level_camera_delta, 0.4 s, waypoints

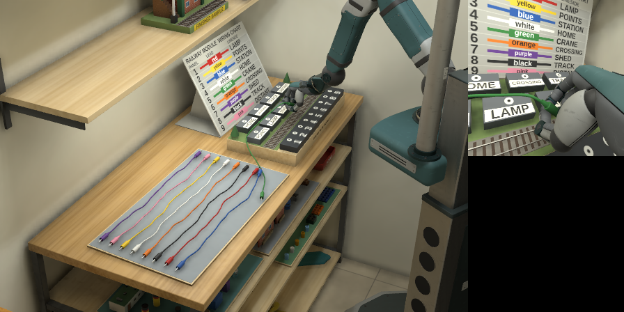R 188 1182 2244, -40 92 -7, -35 -8 93, 0, tips 17 40 106, 19 50 108, 7 45 63. Base. Camera 2102, 0 52 85, 100 0 0

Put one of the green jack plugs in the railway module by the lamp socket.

R537506496515473473500t502507496i502494496m500500501 B500500500
